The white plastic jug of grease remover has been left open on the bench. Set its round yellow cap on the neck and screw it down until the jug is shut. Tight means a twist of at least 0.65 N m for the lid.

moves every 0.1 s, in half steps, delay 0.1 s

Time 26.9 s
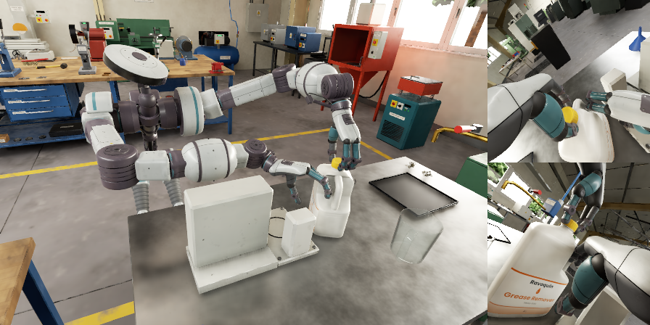C530 R565640440553579468568438460100t521498653i530618655m506619654e409611427 L584608446501600499474501596037t524472653i530414654m505413654e554572581

L498512504502556502500t497474493
L498512506502556502500
L498512506502556504500t493476493i500520495
Ri501504499 L500512506502554504500
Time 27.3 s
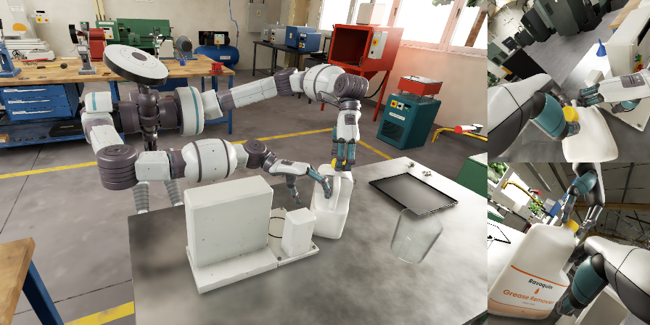C530 R565640440553579468568438460098t521498653i529615655m506619654e409611427 L584608446502600498512501599036t528470653i529412655m505413655e555575577

L500510506504536502500t490478494m502512496
Ri501506499 L500510506504516502500
Ri500507499 Lt487479494
hold
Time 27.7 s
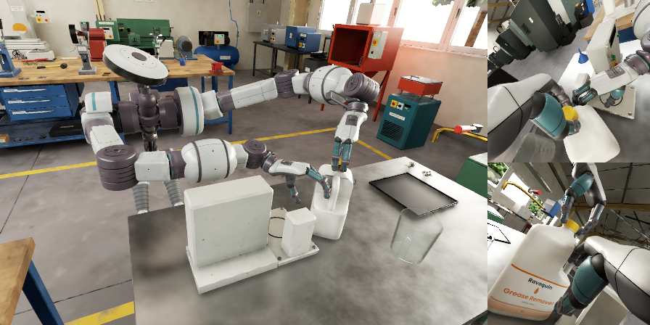C530 R565640440553578468567438460098t522498653i530615655m505618654e409611427 L584608446501600498535501594035t530468653i529412655m504414654e556576572

Ri500508499 L500510508504506502500t485479494i501521495m503513496
L500510504504514502500
Ri499508499 L500510502504524502500t485479494
Rm502502500 L502512504504528502500
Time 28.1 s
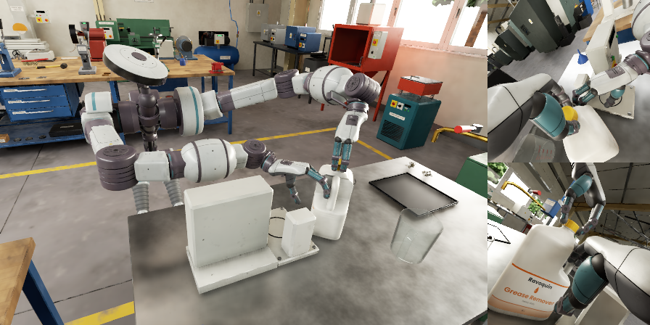C530 R565640440553578468567438460098t522498653i531616655m505617654e409611427 L584608446500600498538501593035t528468653i530413655m504413655e555576570

Ri498507498 L502510506502528500500t484479493i500519495
Rm504503500
Rm504504500 L502510508504510502500
Rm504505501
